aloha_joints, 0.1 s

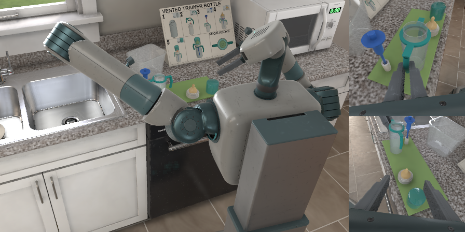R joints 50 30 -22 123 -99 94 -4, 563 -78 170, 25 72 -65, 95 -32 1, 76. L joints -39 132 7 121 -137 -14 54, 579 253 87, 40 -65 -64, -82 -57 6, 11. Torso joints 689. Base. Camera -729 523 1008, 75 -23 -62, -27 -96 3
[-0.682, 2.307, 0.129, 2.111, -2.383, -0.238, 0.945, 0.09, 0.876, 0.517, -0.389, 2.154, -1.736, 1.634, -0.069, 0.59, 0.689, 0.000, 0.000, 0.000]

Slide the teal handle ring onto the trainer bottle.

[-0.682, 2.308, 0.129, 2.111, -2.383, -0.238, 0.946, 0.00, 0.875, 0.517, -0.389, 2.154, -1.736, 1.634, -0.069, 0.59, 0.689, 0.000, 0.000, 0.000]
